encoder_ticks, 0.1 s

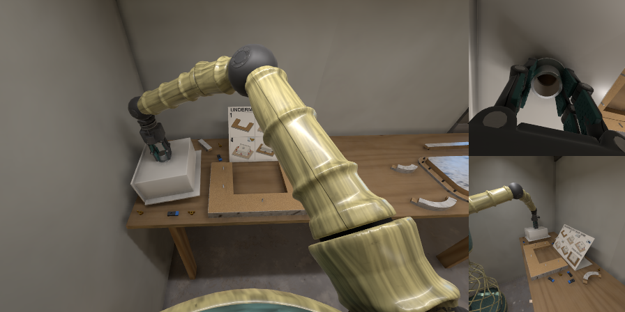R joints 109 3 47 68 -56 -69 -118, 881 56 1021, -2 -12 -99, -22 -97 12, 40. Torso joints 753. Base. Head -19 41. Camera 132 -27 1609, 71 -24 -66, -32 -95 0
3293,2083,2588,2821,1406,1266,709,40,753,0,0,2048,1833,2517

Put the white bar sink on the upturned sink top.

3299,2087,2591,2828,1407,1267,711,30,753,0,0,2048,1834,2518
